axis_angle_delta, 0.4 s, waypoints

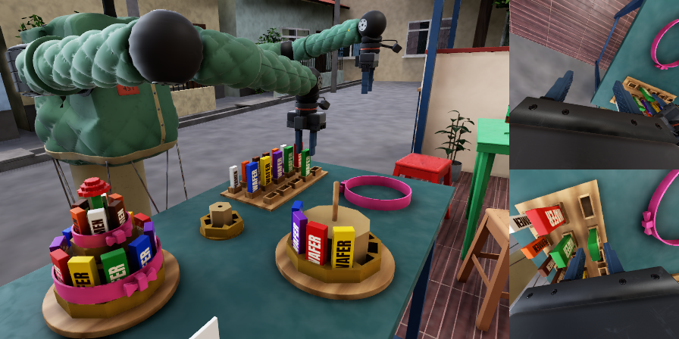R 631 239 107, 0 0 -100, 100 -5 0, 35. L 717 540 267, 0 0 -100, 12 -99 0, 74. Base. Camera 1057 -616 391, -56 76 -34, 81 58 -4

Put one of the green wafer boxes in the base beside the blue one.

right position: 0.0 0.0 -0.6; rotation: 0.41 -0.91 0.09 0.1
left position: 0.0 0.0 0.0
base: 0.0 0.0 0.0
